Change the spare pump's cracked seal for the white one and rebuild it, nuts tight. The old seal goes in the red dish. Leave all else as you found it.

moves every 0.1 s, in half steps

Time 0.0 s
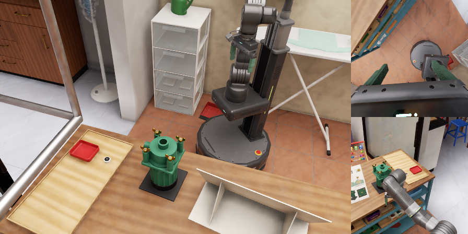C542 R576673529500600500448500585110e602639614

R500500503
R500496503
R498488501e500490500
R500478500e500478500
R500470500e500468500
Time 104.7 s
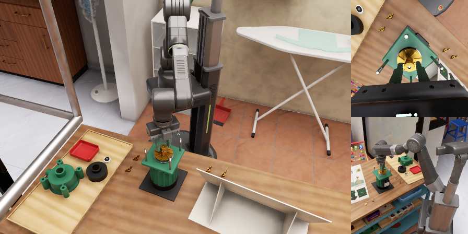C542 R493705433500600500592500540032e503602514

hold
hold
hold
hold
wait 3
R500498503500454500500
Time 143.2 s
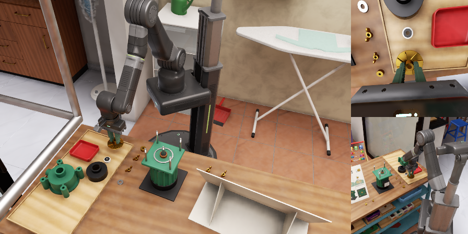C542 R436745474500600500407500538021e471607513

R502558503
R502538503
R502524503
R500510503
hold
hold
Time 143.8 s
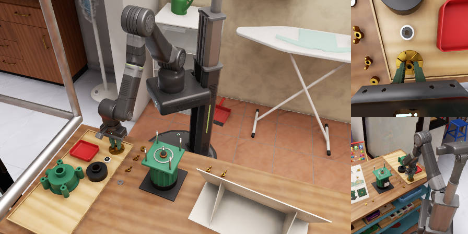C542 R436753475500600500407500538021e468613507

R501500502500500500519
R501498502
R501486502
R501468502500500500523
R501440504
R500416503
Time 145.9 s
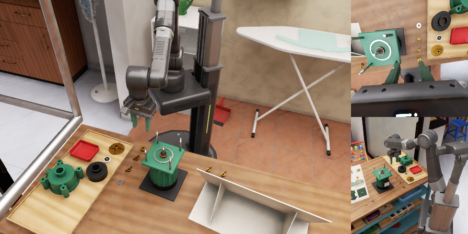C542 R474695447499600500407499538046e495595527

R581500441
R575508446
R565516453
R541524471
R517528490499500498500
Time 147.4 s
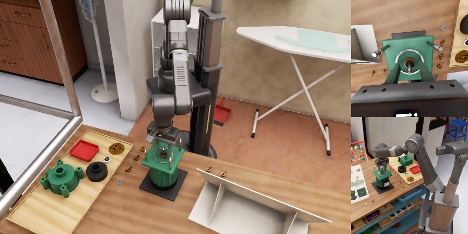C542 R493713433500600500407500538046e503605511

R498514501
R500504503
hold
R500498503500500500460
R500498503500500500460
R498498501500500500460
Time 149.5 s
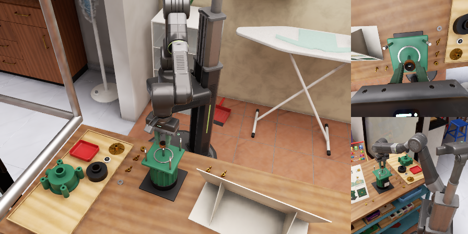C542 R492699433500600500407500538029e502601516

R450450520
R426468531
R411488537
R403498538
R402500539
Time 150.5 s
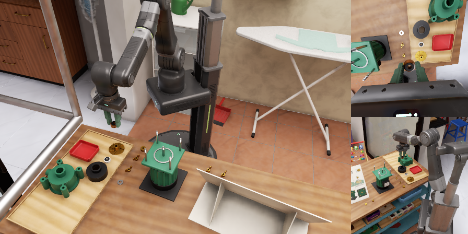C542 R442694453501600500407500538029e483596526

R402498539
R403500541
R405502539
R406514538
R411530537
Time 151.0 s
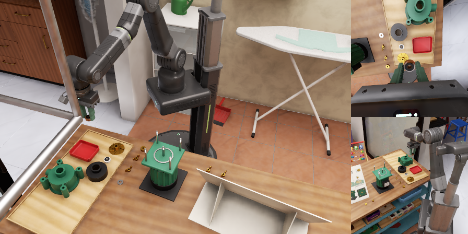C542 R415696463501600500407501538029e471599527

R422552533
R438570527
R457586520
R474594515
R487600510
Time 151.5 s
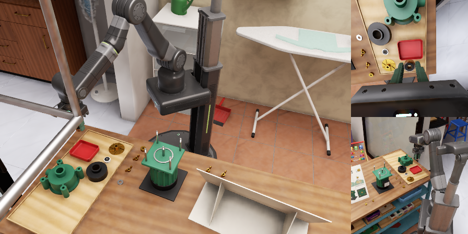C542 R401719469501600501407500538029e459607520

R494600505
R497594502
R502586503
R502564503
R501540502
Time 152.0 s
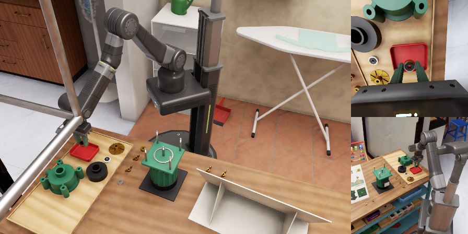C542 R401742469500600501407500538029e452618511

R502518503
hold
R501498502
hold
R500500503
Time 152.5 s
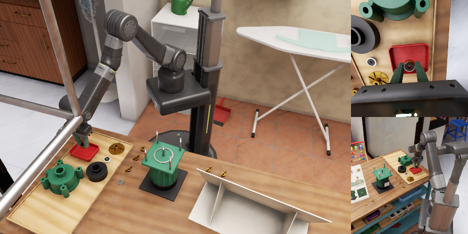C542 R401744469500600500407500538029e451619510

R500512503
R500524503
R500532503
R501532502
R501526502
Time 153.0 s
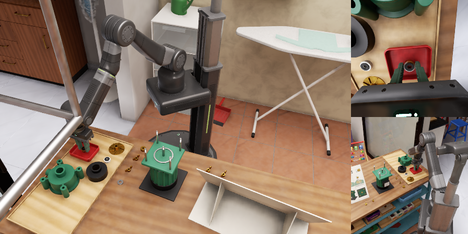C542 R401752469500600500407500538029e449623508

R501520502
R500510503
hold
hold
R501500502500500500514
R501496502
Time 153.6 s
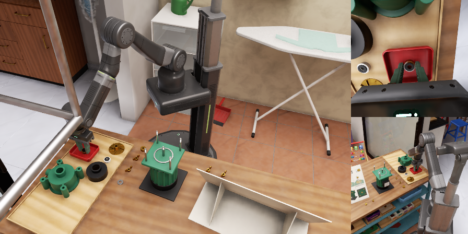C542 R400753469500600500407500538030e448625507

R502480503
R506458501498500501509
R525442494
R550442483
R576460471
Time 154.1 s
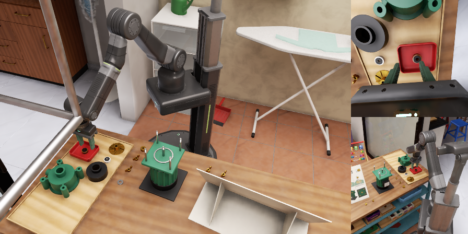C542 R408741466500600500407500538048e455617510

R592486463
R592508463
R580524470
R551532481
R525532494
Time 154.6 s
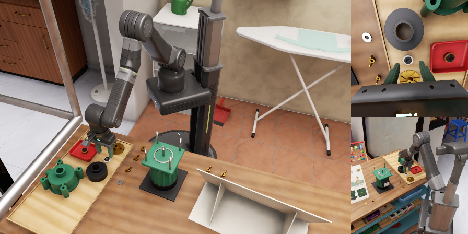C542 R428747458500600500407500538048e466616504

R507518500
hold
hold
R501498502
hold
hold
R501498502
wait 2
R501512502
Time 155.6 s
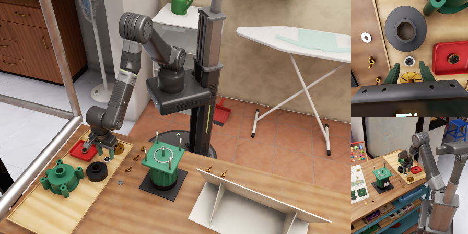C542 R428748457500600500407500538048e466618503

R500526500
R500528500
R501522502
R501510502
hold
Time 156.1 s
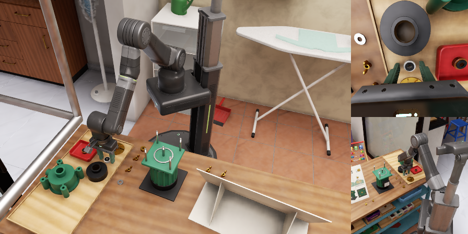C542 R428754457500600500407500538048e465622500

hold
R501498502500500500460
R501498502500500500460
R500500503500500500460
hold
R501498502500500500462
hold
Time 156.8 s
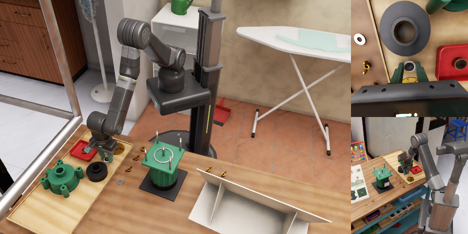C542 R428754457500600500407500538029e465622499

hold
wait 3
R500478503
R500456503
R502432503
R502416503
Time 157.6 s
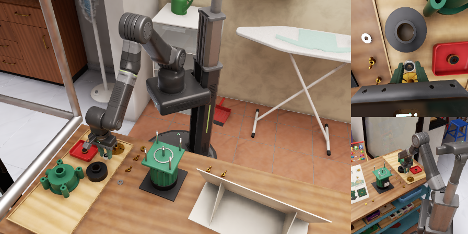C542 R428746457500600500407500538029e467617504

R501402502
R501396502
R504394502
R507396500
R518398494
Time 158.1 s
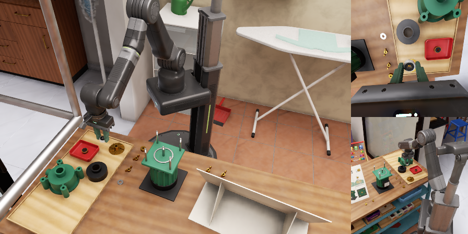C542 R429718457500600500407500538029e473604517

R530400490
R548410487
R564426479
R580448473
R590468470
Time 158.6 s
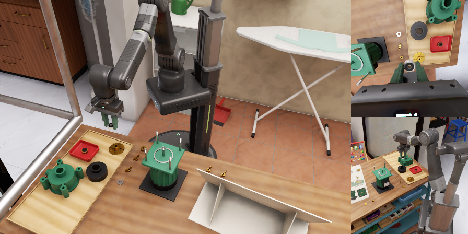C542 R444696451499600500407499538029e483597525

R596484468
R598494467
R597498467
R597500467
R597500467
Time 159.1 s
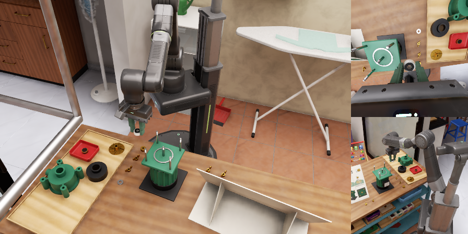C542 R471694441499600500407499538029e494597523

R597500467
R590510470
R574520475
R544528485
R516530495
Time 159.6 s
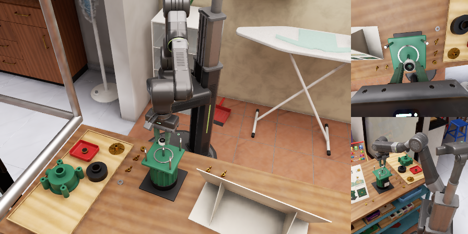C542 R492698433499600500407499538029e503601517

R503518500
hold
hold
R500500503
hold
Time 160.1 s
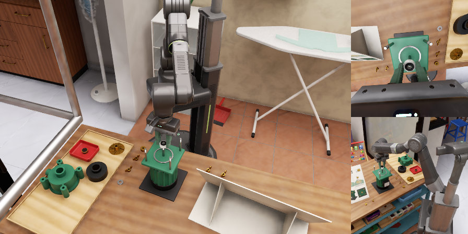C542 R493701433500600500407500538029e503601516

R500500503
R500502503
R500508503
R500512503
R498514501
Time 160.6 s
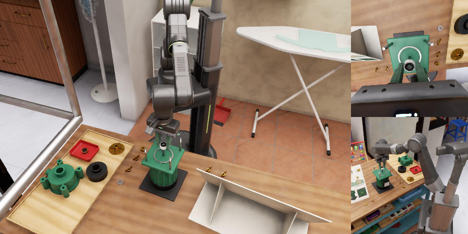C542 R493703433500600500407500538029e503602515

R500514500
R500516503
R500516503
R500510503
hold
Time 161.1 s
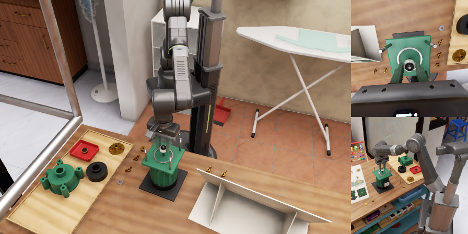C542 R493707433500600500407500538029e503603514

hold
hold
R501518502
R501536502
R501540502
R500534503
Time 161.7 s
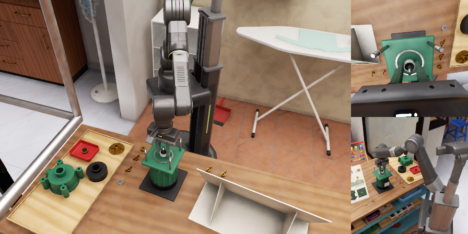C542 R493714433500600500407500538029e503605511

R500518503
hold
hold
R501500502
R501500502500500500513
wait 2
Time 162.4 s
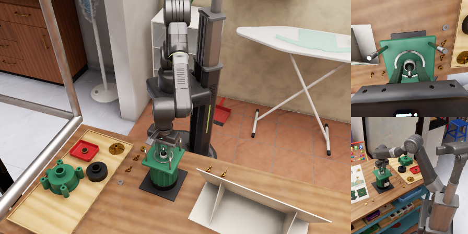C542 R493716433500600500407500538041e503606510

hold
R498494501
R498472501
R500448503
R500434503
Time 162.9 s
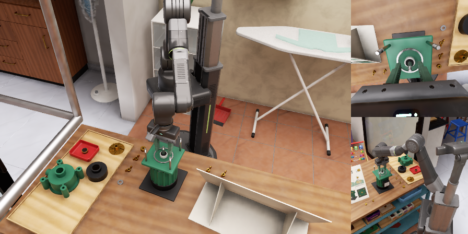C542 R493708433500600500407500538042e503604512

R496430505
R479436516
R458448531
R436468548
R423488558
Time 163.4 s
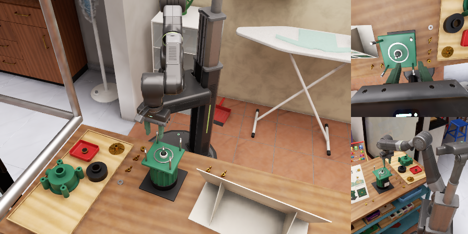C542 R482695441500600500407500538042e499597522

R419498561
R419500561
R419498561500500500500
R419498561
R419502561
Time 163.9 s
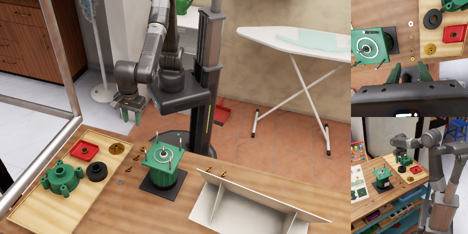C542 R459695458501600500407501538042e491593532

R419506561
R422522559
R428540554
R441562545
R454578535
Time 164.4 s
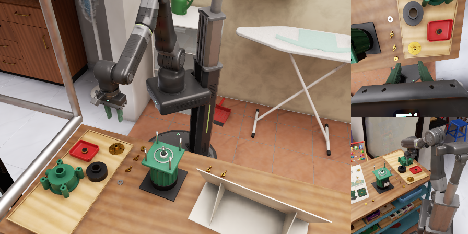C542 R440707472501600500407501538042e483593534

R469588526
R480594517
R490598510
R496598505
R500592503
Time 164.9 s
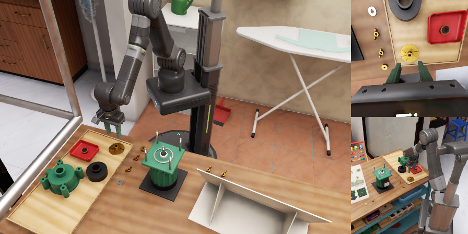C542 R436734475500600500407500538042e474602520

R501582502
R501560502
R502538503
R501518504
hold
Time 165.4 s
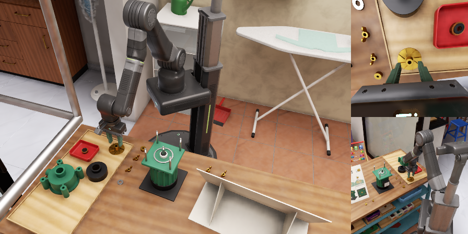C542 R436746475500600500407500538042e470609511

hold
hold
R501512502
R501528502
R500530500
R501522502
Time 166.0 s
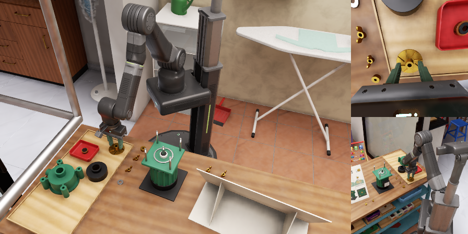C542 R436751474500600500407500538042e468612508

R500510503
hold
hold
R501498502500500500460
R501498502500500500460
R502498503500500500460
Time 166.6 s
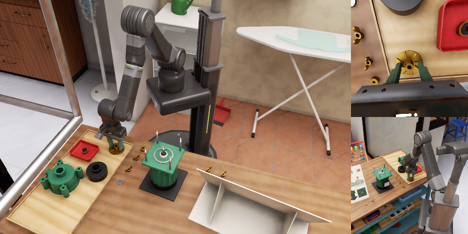C542 R436753474500600500407500538041e468613507

hold
R501498502500500500469
hold
hold
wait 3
R500480503
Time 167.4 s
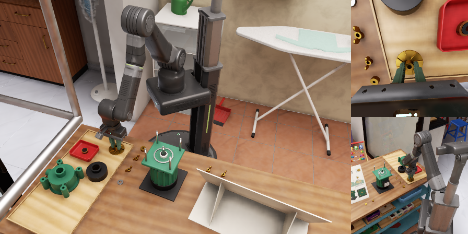C542 R436752475500600500407500538021e468613507

R500456503
R501432502
R501412502
R501400502
R501394502
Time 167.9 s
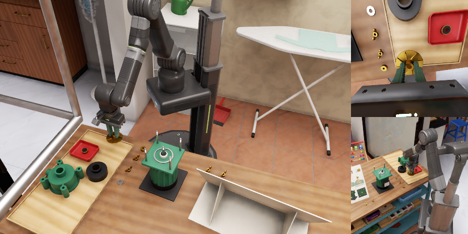C542 R436730475500600500407500538021e473602519

R504392499
R508394497
R516396491
R525400484
R541412471
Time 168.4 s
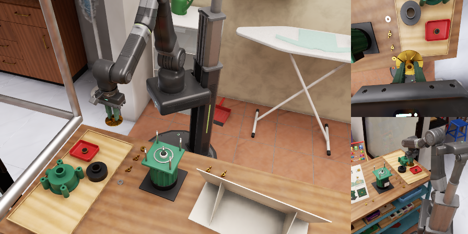C542 R441702471500600500407500538021e482593535

R558426461
R573448450
R579470443
R583488440
R585496441
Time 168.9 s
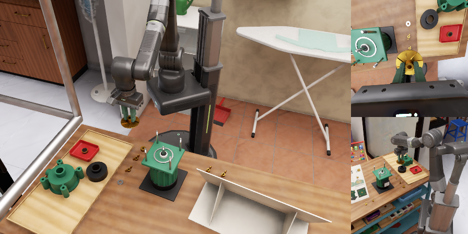C542 R462692456500600501407500538021e490592534

R585498441
R585498441
R585498441
R584502442
R576510445
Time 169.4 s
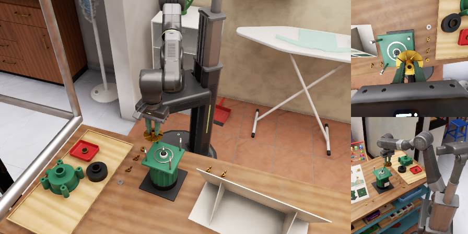C542 R485692439500600501408500538021e499596524

R565518453
R540526473
R516530491
R502518499
hold
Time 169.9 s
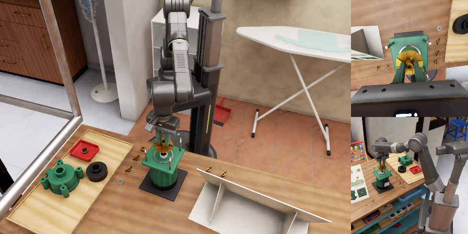C542 R493699433500600500407500538021e503601517

R500498503
R500498503
hold
hold
hold
R497498502
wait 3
R501500502
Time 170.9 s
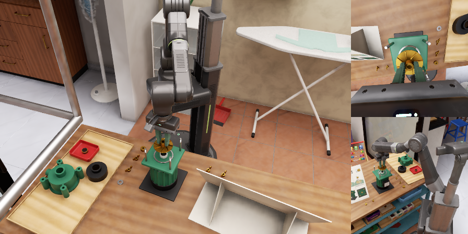C542 R493699433500600500407500538021e502601517

R500504503
R500510503
R500514503
R500514503
R500514503
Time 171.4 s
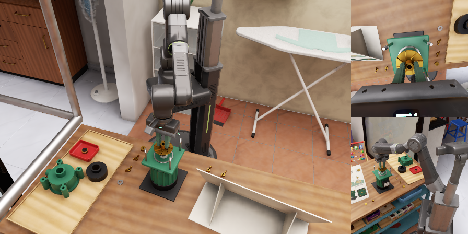C542 R493702433500600500407500538021e503602515

R500514503
R500512503
R500506503
hold
hold
R501510502
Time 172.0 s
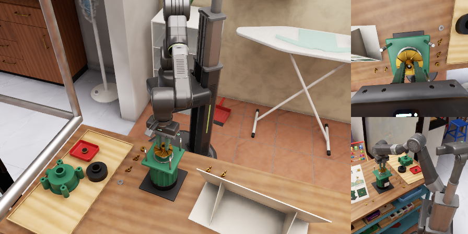C542 R493705433500600500407500538021e503602514

R501522502
R498524501
R500516503
R500508503
hold
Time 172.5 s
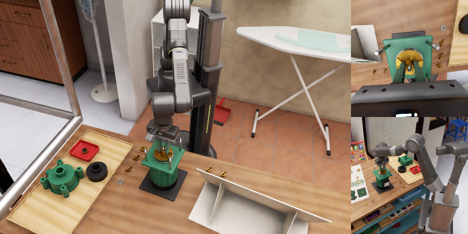C542 R493710433500600500407500538021e503604512

hold
R500500503500500500516
hold
R500498503
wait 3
R500490500
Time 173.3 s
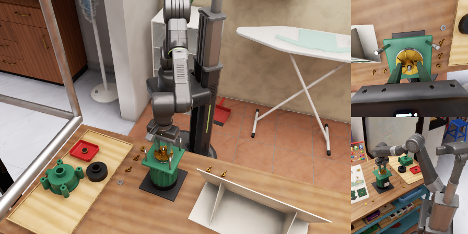C542 R493710433500600500407500538037e503604512

R500476500
R500464503
R500456503
R486450501500500500507
R459448499
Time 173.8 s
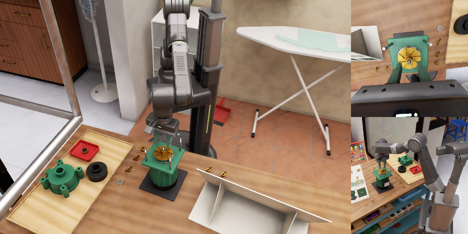C542 R492700433500600500407500538037e502601516

R430460497
R406480495
R395498494
R394508492
R400524493498500501500
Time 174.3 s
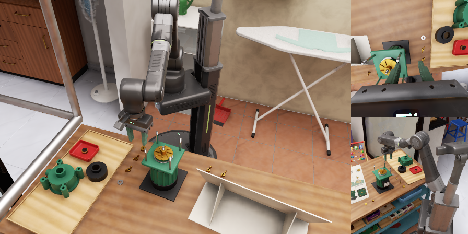C542 R467696431501600500407500538044e492603513

R408544494
R425566497
R444584499
R463594501
R478600501
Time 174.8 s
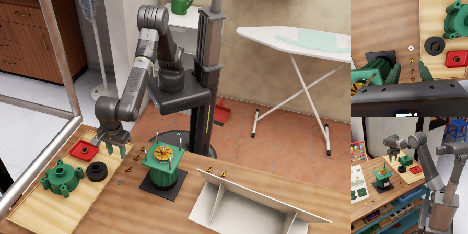C542 R448716430500600500407500538044e481612504

R491604502
R497604502
R500600503
R501594502
R502576503
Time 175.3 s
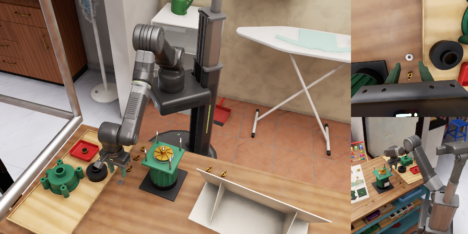C542 R446745430500600500407500538044e478625492

R502554503
R501528502
R501510502
hold
hold
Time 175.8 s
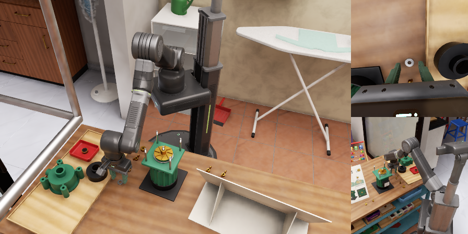C542 R446753430500600500407500538044e477630489

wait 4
R502508503
R502518503
R501520502
R501516502
hold
